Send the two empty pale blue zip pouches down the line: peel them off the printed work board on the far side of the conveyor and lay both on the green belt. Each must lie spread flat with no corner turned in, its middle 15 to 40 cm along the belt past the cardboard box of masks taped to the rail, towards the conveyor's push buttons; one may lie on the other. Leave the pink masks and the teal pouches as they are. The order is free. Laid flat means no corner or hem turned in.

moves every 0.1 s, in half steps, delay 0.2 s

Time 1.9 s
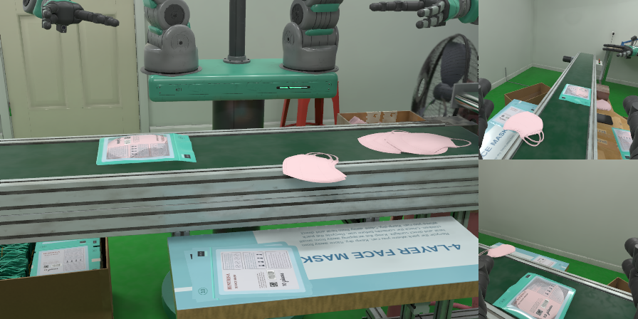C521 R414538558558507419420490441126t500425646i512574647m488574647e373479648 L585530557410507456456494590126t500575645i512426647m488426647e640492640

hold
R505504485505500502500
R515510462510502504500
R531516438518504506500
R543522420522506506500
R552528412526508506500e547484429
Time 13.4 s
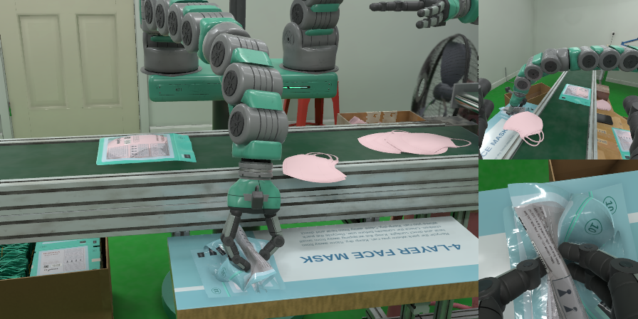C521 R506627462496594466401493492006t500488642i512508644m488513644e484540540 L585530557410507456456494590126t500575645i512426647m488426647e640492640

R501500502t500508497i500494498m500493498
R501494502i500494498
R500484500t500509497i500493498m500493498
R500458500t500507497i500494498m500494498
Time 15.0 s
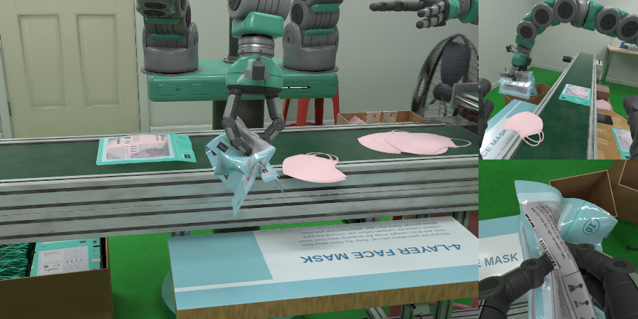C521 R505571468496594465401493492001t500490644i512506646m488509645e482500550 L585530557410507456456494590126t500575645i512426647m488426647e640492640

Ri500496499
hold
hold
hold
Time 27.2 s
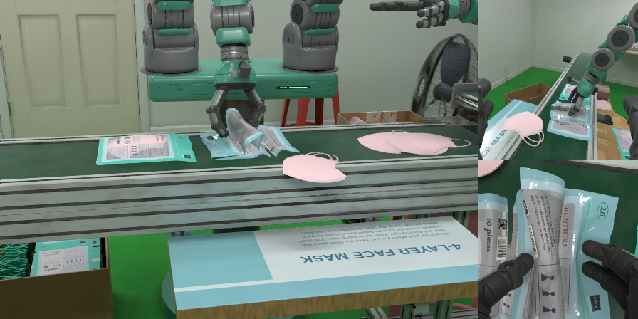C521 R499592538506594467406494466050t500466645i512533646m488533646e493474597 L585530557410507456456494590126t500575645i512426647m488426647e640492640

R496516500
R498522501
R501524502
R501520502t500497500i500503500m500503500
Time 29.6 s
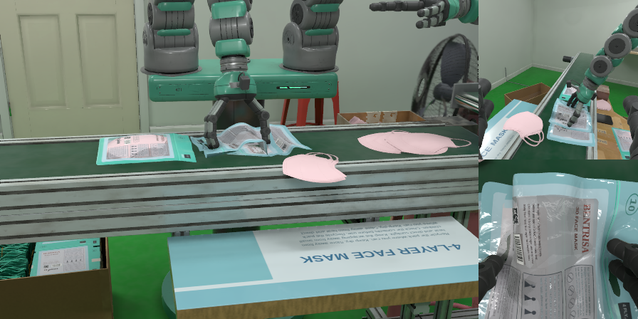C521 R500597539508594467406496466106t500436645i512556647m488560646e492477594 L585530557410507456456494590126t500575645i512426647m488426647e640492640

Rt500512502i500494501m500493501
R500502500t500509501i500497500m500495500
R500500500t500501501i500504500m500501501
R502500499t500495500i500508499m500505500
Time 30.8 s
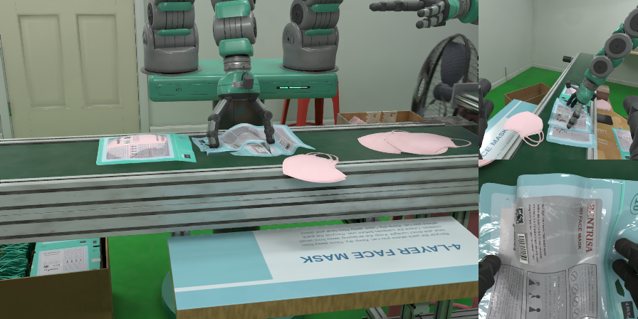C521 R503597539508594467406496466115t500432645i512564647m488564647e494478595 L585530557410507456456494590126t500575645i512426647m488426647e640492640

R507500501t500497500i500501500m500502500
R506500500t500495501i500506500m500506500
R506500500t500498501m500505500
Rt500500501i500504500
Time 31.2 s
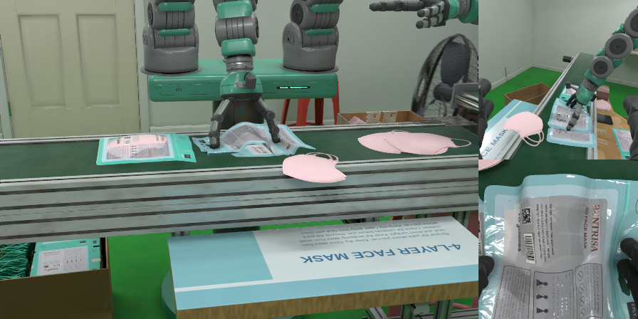C521 R504597539509594467406497466126t500426644i512569647m488569647e494478595 L585530557410507456456494590126t500575645i512426647m488426647e640492640

hold
hold
R500492500
R500482500
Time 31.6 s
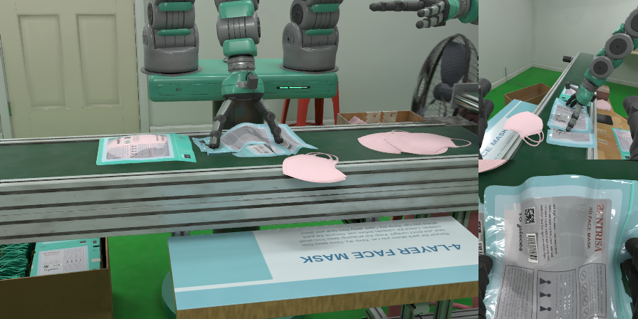C521 R505597539509594467406497466126t500424645i512574647m488574647e495478595 L585530557410507456456494590126t500575645i512426647m488426647e640492640

R500470500
R500462500
R500464500
R501472497
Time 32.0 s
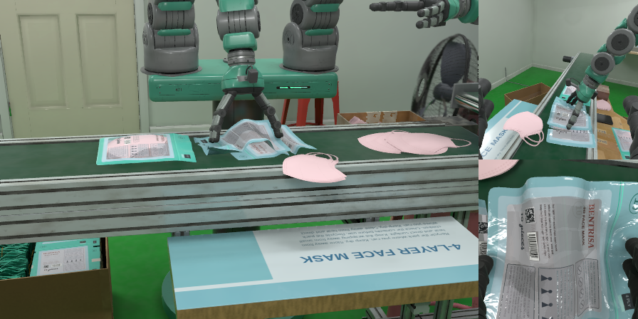C521 R505591539509594467406497466126t500425645i512574647m488574647e495474598 L585530557410507456456494590126t500575645i512426647m488426647e640492640

R500486500
hold
hold
hold
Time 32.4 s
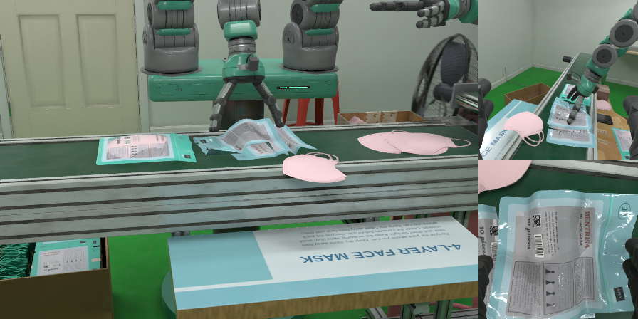C521 R505587539509594466406497466126t500425645i512574647m488574647e495472601 L585530557410507456456494590126t500575645i512426647m488426647e640492640

Rt500502500i500498500m500498500
Rt500508500i500493500m500492500
Rt500512500i500488500m500488500
Rt500511500i500489500m500490500
R498502501t500509499i500489499m500490499
Rt500507500i500490500m500490500
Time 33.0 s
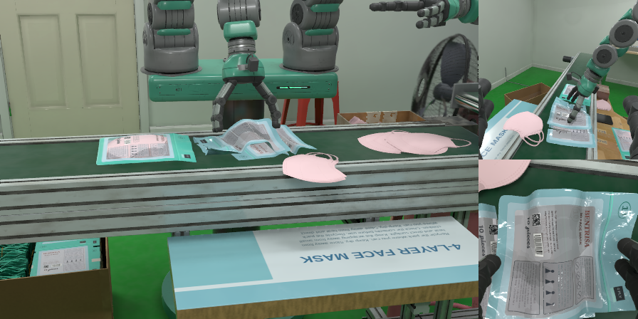C521 R505588539509594467406497466109t500436646i512562647m488563647e495472601 L585530557410507456456494590126t500575645i512426647m488426647e640492640

R499502498t500505500i500496500m500497500
R499504498501500502500t500505500i500496500m500496500
Rt500498501i500497500
R498506501t500509501i500488500m500488500
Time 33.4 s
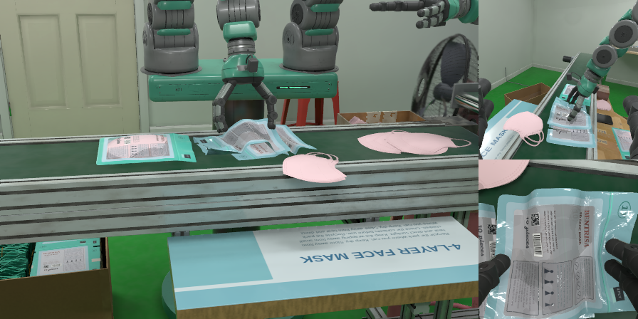C521 R504588539509594467406497466095t500443646i512555647m488556647e495472600 L585530557410507456456494590126t500575645i512426647m488426647e640492640

R500508500t500501500i500499500m500498500
R500508500t500508500i500496500m500496500
R500510500t500499499i500505500m500504500
R498512501
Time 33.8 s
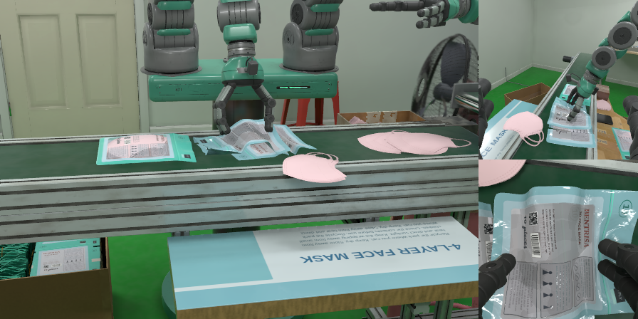C521 R504589539508594467406496466084t500447646i512548647m488549647e496473600 L585530557410507456456494590126t500575645i512426647m488426647e640492640

R498514501t500497499
R500514500498500501500
R502518499
R502522499
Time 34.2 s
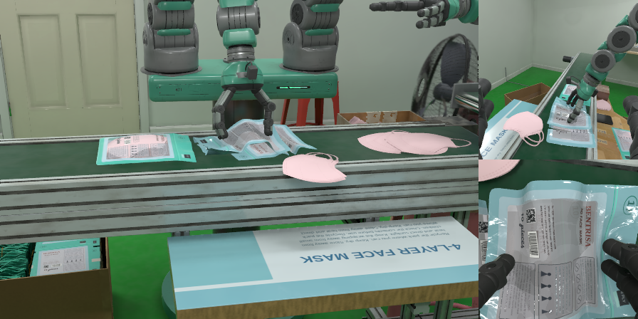C521 R504592539508594467406496466088t500447646i512552647m488552647e496475598 L585530557410507456456494590126t500575645i512426647m488426647e640492640

R499522498
R500518500t500498500i500502499m500502499
R503510501i500503499m500503499
Ri500502500m500502500
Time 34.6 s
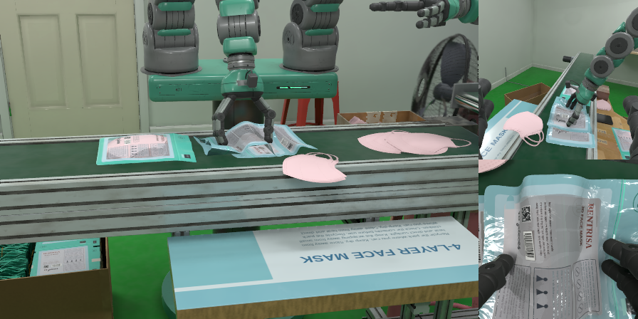C521 R504596539508594466406496466089t500446645i512552647m488552647e496477596 L585530557410507456456494590126t500575645i512426647m488426647e640492640

R505504502t500495500i500504500m500505500
Rt500496500i500501500m500503500
R505502502t500491500i500505500m500507500
R503502503500500500500t500495500i500501500m500503500
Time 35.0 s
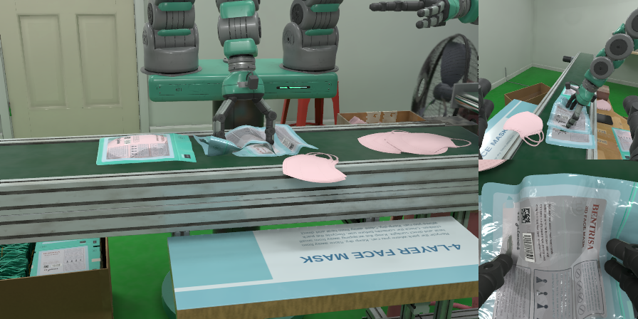C521 R505597539508594466406496466095t500444645i512556646m488556647e496478596 L585530557410507456456494590126t500575645i512426647m488426647e640492640

R505502502t500490499i500506500m500507500
Rt500495499i500502500m500502500
R504502500t500491499i500507500m500507500
R505502502t500496499i500502500m500503499
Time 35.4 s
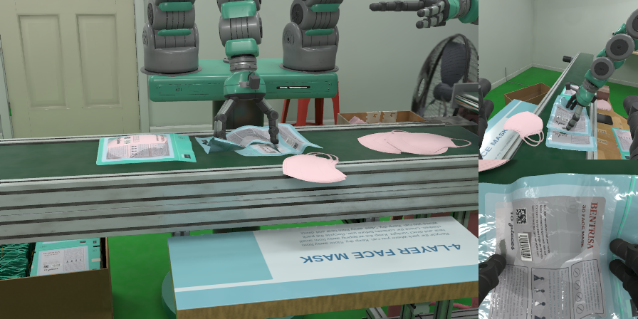C521 R506597540508594467406496466107t500436645i512560647m488561647e496478596 L585530557410507456456494590126t500575645i512426647m488426647e640492640

Rt500492499i500506500m500508499
R503502503502500499500t500493499m500507499
Rt500495499i500504500
R502500499500500500500t500499500
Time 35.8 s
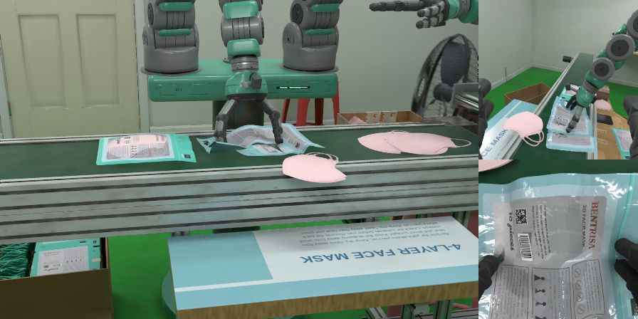C521 R506597540508594467406496466120t500429644i512565647m488567646e497478596 L585530557410507456456494590126t500575645i512426647m488426647e640492640

R500500500t500501501
Rt500502501m500499500
Rm500497501
Rt500503501
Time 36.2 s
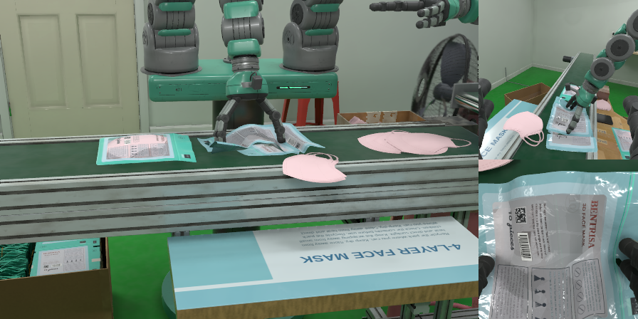C521 R507597540508594467406496466126t500427644i512568647m488571646e497478596 L585530557410507456456494590126t500575645i512426647m488426647e640492640

R500502500
R499502498t500501501i500502500m500501500
R497502497
R495502498t500499501i500504500m500503500
R495502498t500500501m500503500
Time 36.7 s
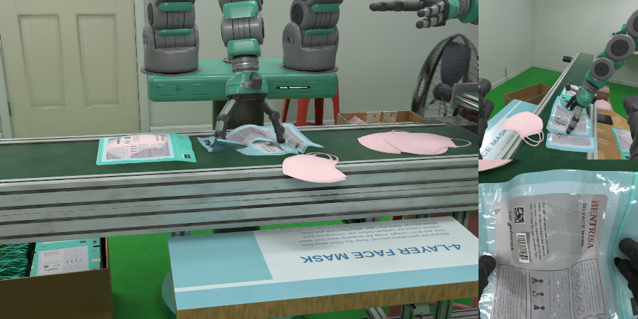C521 R507597540509594467406497466124t500428645i512568647m488569646e497478596 L585530557410507456456494590126t500575645i512426647m488426647e640492640

R495502498t500500501i500504500m500505500
R492504497t500502501
Rt500503502
Rt500504502m500502500
